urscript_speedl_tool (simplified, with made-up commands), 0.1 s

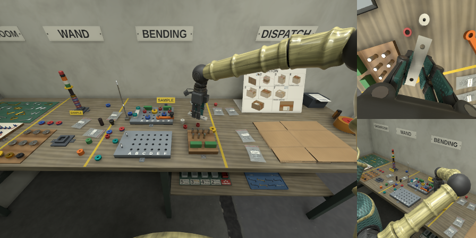R 109 442 635, 1 100 1, 54 -1 84, 25. Base. Head 7 37. Camera 1322, 0 60 80, 100 0 0

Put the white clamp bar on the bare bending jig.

speedl(in_tool([0.144, -0.235, 0.001, 0.00, 0.02, 0.65]), a=5)
rq_move(251)
set_base([0.000, 0.000, 0.00])
set_head([0.00, 0.00])
